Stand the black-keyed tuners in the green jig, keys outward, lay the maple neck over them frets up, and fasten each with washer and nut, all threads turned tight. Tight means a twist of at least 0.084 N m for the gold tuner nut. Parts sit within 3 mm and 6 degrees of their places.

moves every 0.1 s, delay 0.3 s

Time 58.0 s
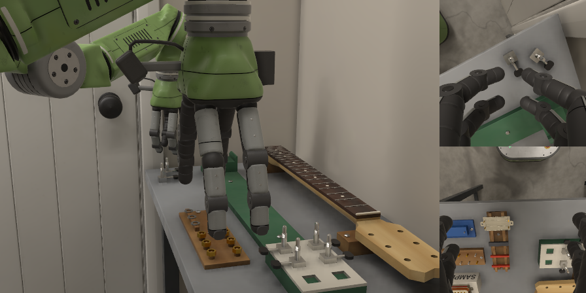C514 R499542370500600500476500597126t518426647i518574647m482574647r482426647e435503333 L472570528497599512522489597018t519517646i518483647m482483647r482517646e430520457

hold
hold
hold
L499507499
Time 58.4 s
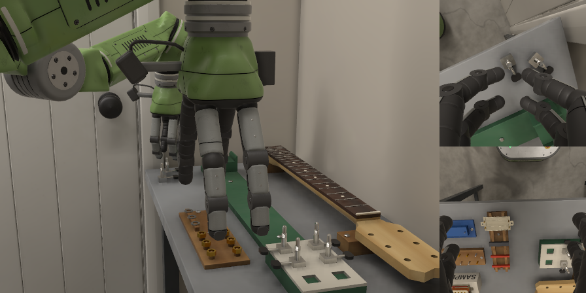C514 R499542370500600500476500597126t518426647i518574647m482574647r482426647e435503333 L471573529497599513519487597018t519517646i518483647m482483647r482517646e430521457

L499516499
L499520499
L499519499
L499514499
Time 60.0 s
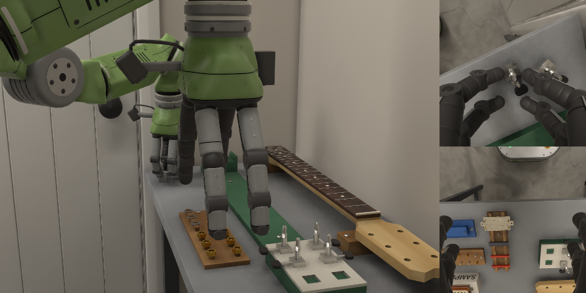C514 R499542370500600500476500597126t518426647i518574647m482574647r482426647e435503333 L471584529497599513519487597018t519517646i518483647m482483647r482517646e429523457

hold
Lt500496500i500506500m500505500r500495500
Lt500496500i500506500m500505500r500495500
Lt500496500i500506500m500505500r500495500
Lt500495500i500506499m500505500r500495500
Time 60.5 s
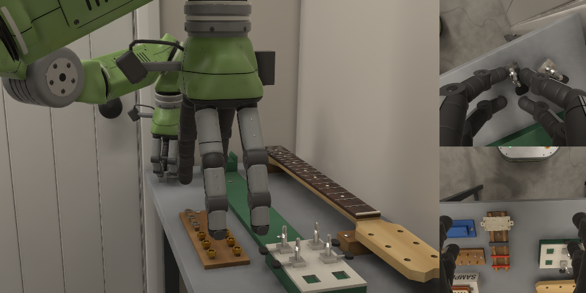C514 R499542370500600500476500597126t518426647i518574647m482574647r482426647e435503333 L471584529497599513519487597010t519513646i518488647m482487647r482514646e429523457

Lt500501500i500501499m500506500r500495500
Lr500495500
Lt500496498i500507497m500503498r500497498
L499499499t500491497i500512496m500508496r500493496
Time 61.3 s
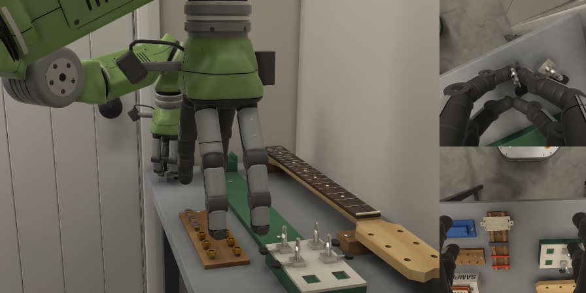C514 R499542370500600500476500597126t518426647i518574647m482574647r482426647e435503333 L471584529497599513519487597004t519511647i518491647m482494646r482507646e429523457

hold
L499489499
L499476499
L500460499
L502450495
L511456479500501500500
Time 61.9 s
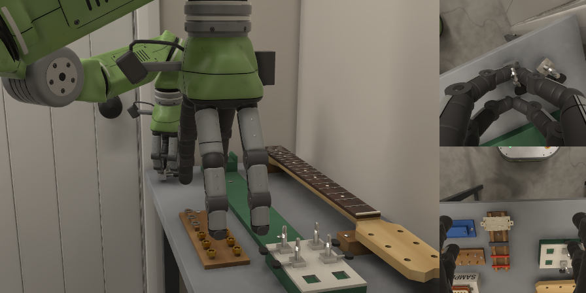C514 R499542370500600500476500597126t518426647i518574647m482574647r482426647e435503333 L471580529497599514519487597003t519510647i518492647m482495646r482506646e429523456

L521469462
L527484451500501500500
L529494447
L529499446500500499500
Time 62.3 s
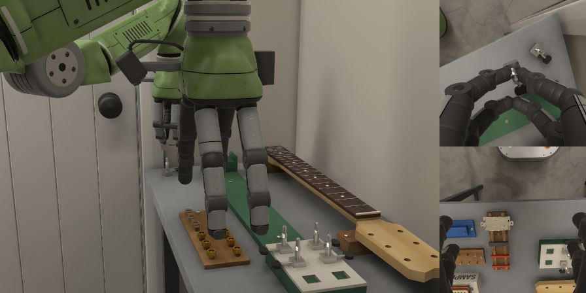C514 R499542370500600500476500597126t518426647i518574647m482574647r482426647e435503333 L474562523498599514520487597003t519510647i518492647m482495646r482506646e430519456

L529499446
L529500446500501499500
L529500446
L529500446500500499500
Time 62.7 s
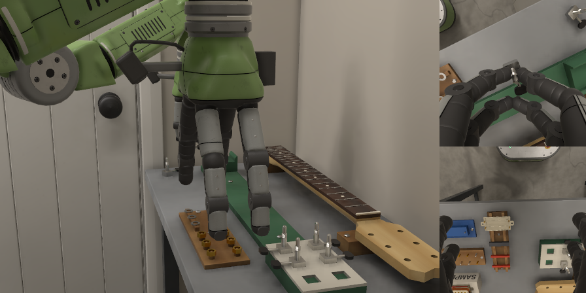C514 R499542370500600500476500597126t518426647i518574647m482574647r482426647e436503333 L486560503498599515520485597003t519510647i518492647m482495646r482506646e431520446

L529499447500500498500
L529499447500501498500
L529499447
L529499448500501499500
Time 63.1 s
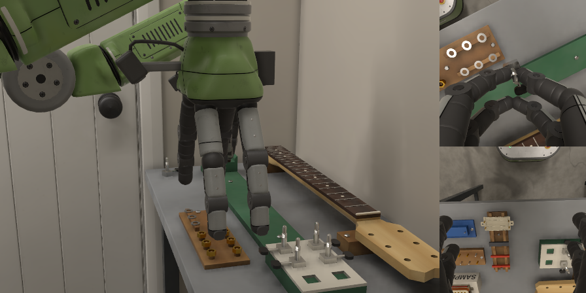C514 R499542370500600500476500597126t518426647i518574647m482574647r482426647e435503333 L501560477500599517520484597003t519510647i518492647m482495646r482506646e433521439

L529499447
L529499447500500498500
L529499448500501498500
L528499448
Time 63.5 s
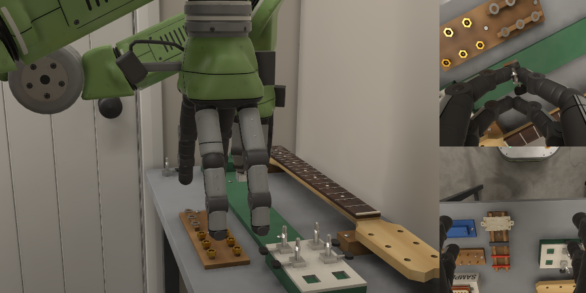C514 R499542370500600500476500597126t518426647i518574647m482574647r482426647e435503333 L514560454501598518521483596003t519510647i518492647m482495646r482506646e440521433

L529499448500501498500
L529499448
L528500449
L527506452500501498500
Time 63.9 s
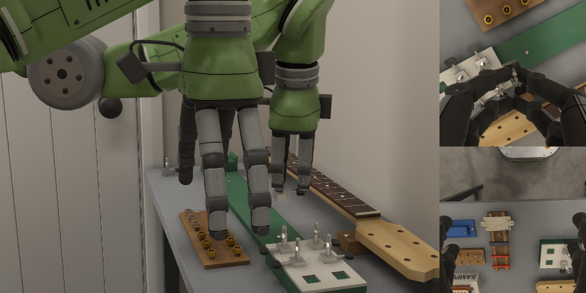C514 R499542369500600500476500597126t518426647i518574647m482574647r482426647e435503333 L528560431502598519522481596003t519510647i518492647m482495646r482506646e450518426

L523514459
L514523474
L505527490
L500523499
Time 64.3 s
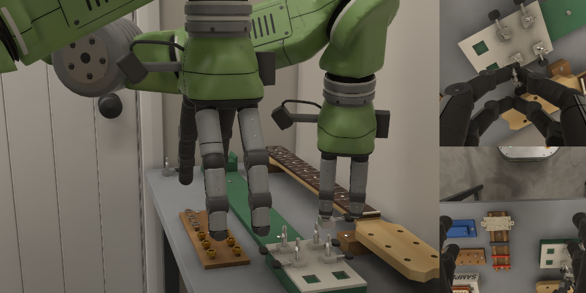C514 R499542369500600500476500597126t518426647i518574647m482574647r482426647e435503333 L539561412504598520522480595003t519510647i518492647m482495646r482506646e462512416

L499515502
L499507502
hold
hold
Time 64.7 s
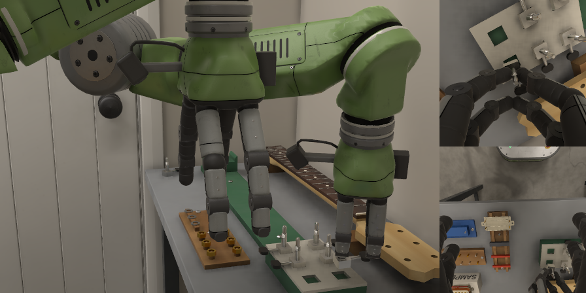C514 R499542369500600500476500597126t518426647i518574647m482574647r482426647e435503333 L543572404504598520523480595003t519510647i518492647m482495646r482506646e465511412

hold
hold
hold
L499499502
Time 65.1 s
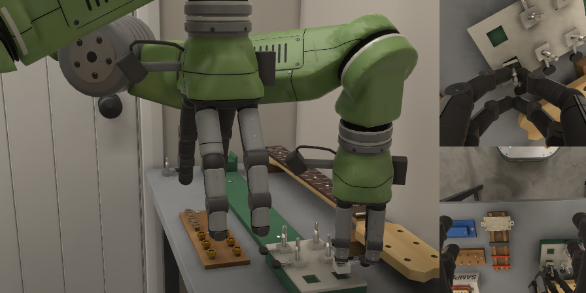C514 R499542369500600500476500597126t518426647i518574647m482574647r482426647e435503333 L543574404505598519522480595003t519510647i518492647m482495646r482506646e465512412

hold
hold
hold
L498500501503497497500
L498501501505494494500
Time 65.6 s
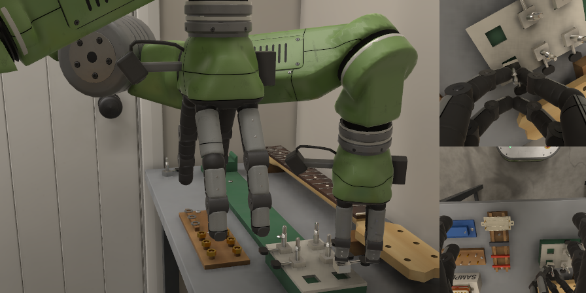C514 R499542369500600500476500597126t518426647i518574647m482574647r482426647e435503333 L543574405505598519522480595003t519510647i518492647m482495646r482506646e465512413

L497501500505494493500
L497501500505495494500
L498501500
L499502500501499499500
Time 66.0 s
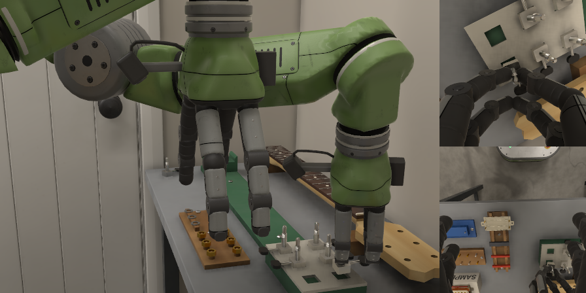C514 R499542369500600500476500597126t518426647i518574647m482574647r482426647e435503333 L543574405508597523517476596003t519510647i518492647m482495646r482506646e463513412

L499503501
L499502500
hold
L498499499
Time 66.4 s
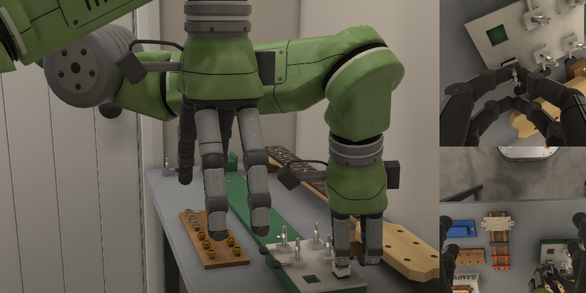C514 R499542369500600500476500597126t518426647i518574647m482574647r482426647e435503333 L543575405512595528511471595003t519510647i518492647m482495646r482506646e461515411

L497499499
L498500499499500500500t500489495i500515494
L499501501495500503500
L501501503491500505500
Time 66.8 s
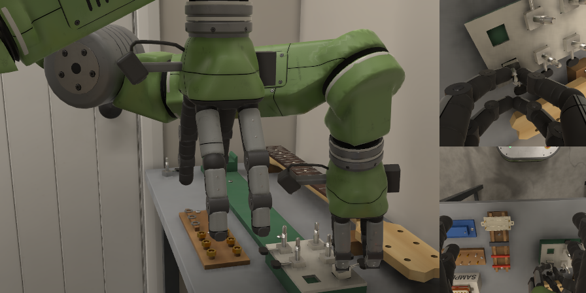C514 R499542369500600500476500597126t518426647i518574647m482574647r482426647e435503333 L543576405512595528511471595003t519510647i518492647m482495646r482506646e461515411

L502501505490500506500
L501502505490500506500
L501501504493500504500
L500501503496500502500
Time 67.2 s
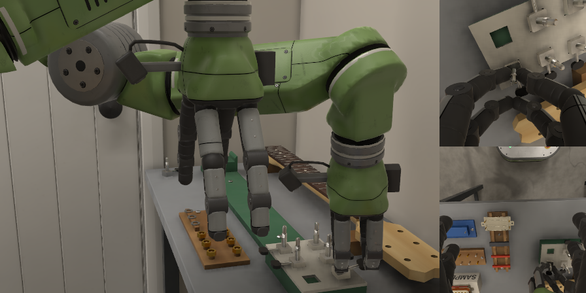C514 R499542369500600500476500597126t518426647i518574647m482574647r482426647e435503333 L542576404509597523512476596003t519510647i518491648m482495646r482506646e463514412

L499500501498500501500
hold
hold
Lt500492497i500512495m500509496r500492496
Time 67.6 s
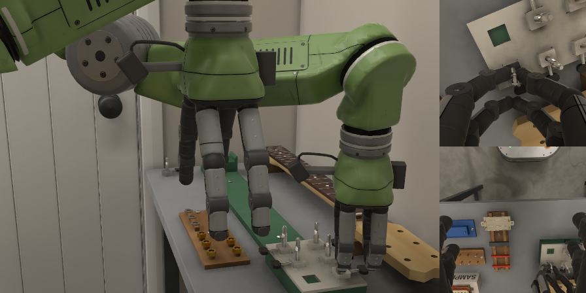C514 R499542369500600500476500597126t518426647i518574647m482574647r482426647e435503333 L543577406502599511513489599003t519510647i518491648m482495646r482506646e466512415

Lt500497499i500504499m500503499r500497499
Lt500501500i500499500m500499500r500501500
Lt500501500m500499500r500501500
Lt500501500i500498500m500498500r500502500
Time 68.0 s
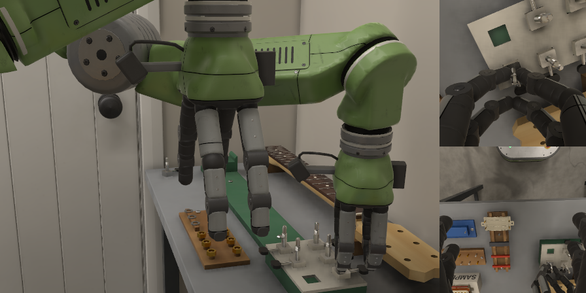C514 R499542369500600500476500597126t518426647i518574647m482574647r482426647e435503333 L543577406502599510513490599003t519510647i518491648m482495646r482506646e467512415

Lt500502500i500497500m500498500r500502500
Lt500505499i500493499m500493500r500506500
Lt500506499i500492499m500491500r500507500
Lt500503499i500495499r500507500
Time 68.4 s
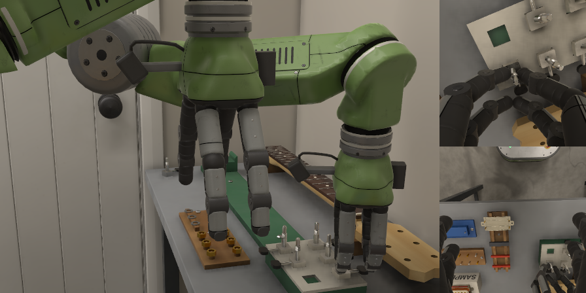C514 R499542369500600500476500597126t518426647i518574647m482574647r482426647e435503333 L543577406501599510513490599007t519512647i518490648m482493646r482508646e467512415

Lt500501500
hold
hold
L499489501
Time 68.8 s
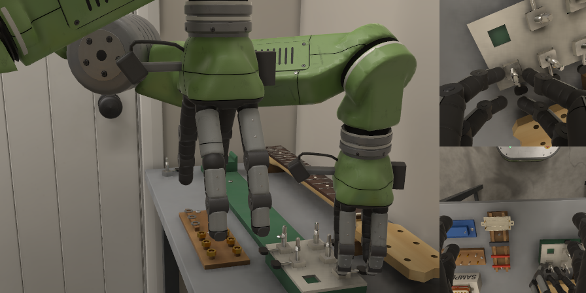C514 R499542369500600500476500597126t518426647i518574647m482574647r482426647e435503333 L543577406502599510513490599019t519518646i518483647m482485646r482515646e467512415

L498477503
L493466513500498500500
L485464526500497500500
L478475540501496500500
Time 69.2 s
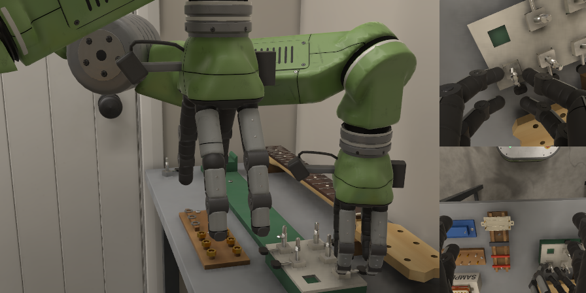C514 R499542369500600500476500597126t518426647i518574647m482574647r482426647e435503333 L543575406502599510513490599019t519517646i518483647m482484646r482517646e467512416

L473489552501495501500
L471497557500494501500
L470500558501494501500
L470500556501494501500
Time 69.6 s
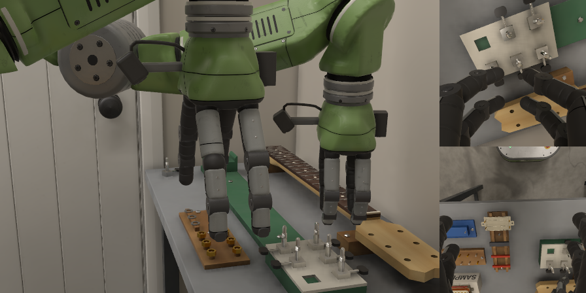C514 R499542369500600500476500597126t518426647i518574647m482574647r482426647e435503333 L538562416502599510509489599019t519517646i518483647m482484646r482517646e461514420

L470500556501494501500
L471500556501494501500
L471500557501494500500
L470500557501494500500
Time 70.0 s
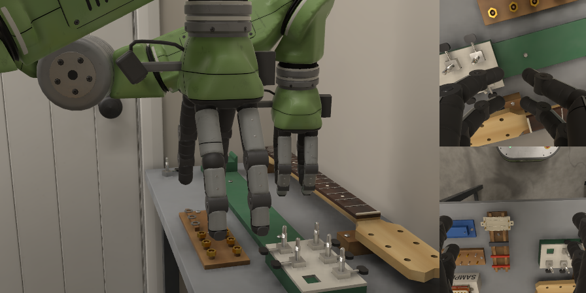C514 R499542370500600500476500597126t518426647i518574647m482574647r482426647e435503333 L525561441501599510501490599019t519517646i518483647m482484646r482517646e450519430

L470500556502494501500
L470500556502494501500
L471500556501494500500
L471500555501494500500
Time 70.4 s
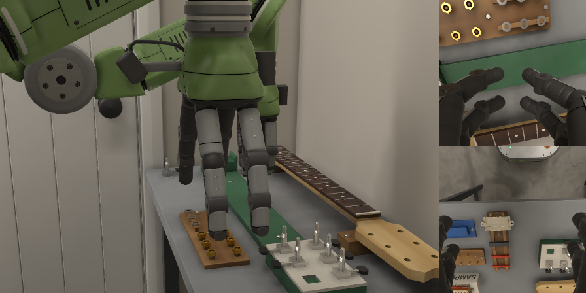C514 R499542369500600500476500597126t518426647i518574647m482574647r482426647e435503333 L513561466500599511492489599019t519517646i518483647m482484646r482517646e442522437

L471499555502494501500
L470499555501494501500
L470499555501494500500
L471499554502494500500
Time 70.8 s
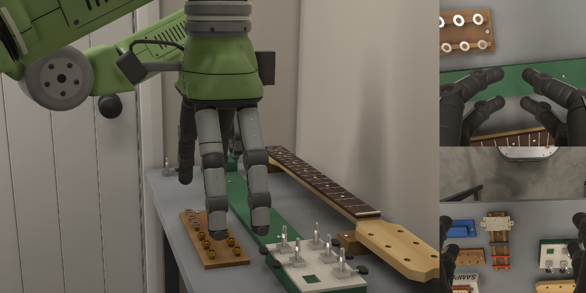C514 R499542370500600500476500597126t518426647i518574647m482574647r482426647e435503333 L500562491499599512483489598019t519517646i518483647m482484646r482517646e437522445

L471499555502495500500
L471500555502495500500
L472503553502494500500
L476512544501495500500
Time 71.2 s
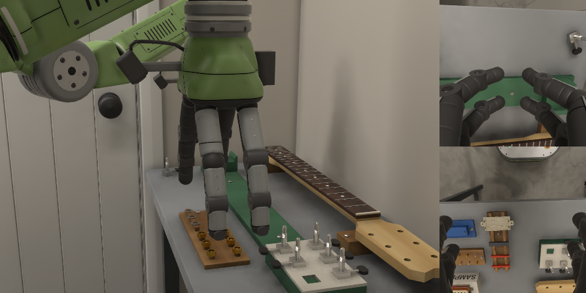C514 R499542370500600500476500597126t518426647i518574647m482574647r482426647e435503333 L487562515498599512474488596019t519517646i518483647m482484646r482517646e436520454

L482521533501496500500
L490522517
L498517504
L500509499
